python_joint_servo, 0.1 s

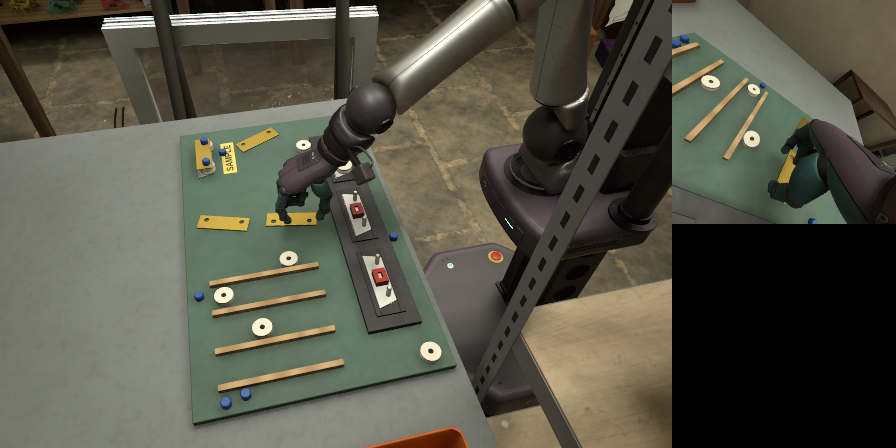R joints 1 17 11 104 -26 26 34, 571 65 74, 0 0 -100, 100 -8 0, 27, tips 15 18 124, 15 75 126, 6 43 74, -10 40 66, -21 39 59. Torso joints 508. Base. Camera 655 669 737, -15 -65 -75, -97 23 1
arm.servo_j([0.019, 0.290, 0.197, 1.816, -0.461, 0.450, 0.589])
arm.gripper.move(0.027)
arm.move_thumb(0.015, 0.018, 0.124)
arm.move_index(0.015, 0.075, 0.126)
arm.move_middle(0.006, 0.043, 0.074)
arm.move_ring(-0.010, 0.040, 0.066)
arm.move_little(-0.021, 0.039, 0.059)
torso.move(0.508)
base.move(0.000, 0.000, 0.000)

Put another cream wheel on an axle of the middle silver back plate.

arm.servo_j([-0.037, 0.408, 0.221, 1.723, -0.554, 0.434, 0.659])
arm.gripper.move(0.026)
arm.move_thumb(0.014, 0.017, 0.124)
arm.move_middle(0.006, 0.044, 0.074)
